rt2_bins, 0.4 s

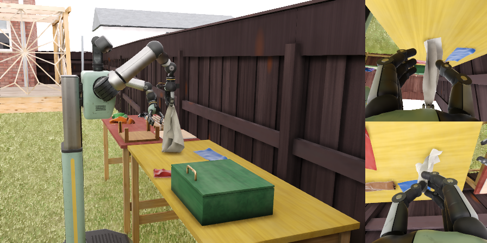R 522 38 345, 1 -1 -100, 0 100 -1, 0, tips 0 -9 146, 23 -1 145, 0 9 149, -23 1 145. L 487 269 181, -1 -67 -74, 100 0 -1, 40, tips 0 30 145, 23 -28 147, 0 -28 147, -23 -28 147. Base. Camera -150 -2111 634, 33 93 -18, 94 -33 1

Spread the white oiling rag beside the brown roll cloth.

0 128 128 131 128 128 128 255 128 128 128 128 128 128 128 128 128 128 128 128 128 128 128 128 128 128 174 128 128 128 128 128 128 128 128 128 128 128 128 128 128 128
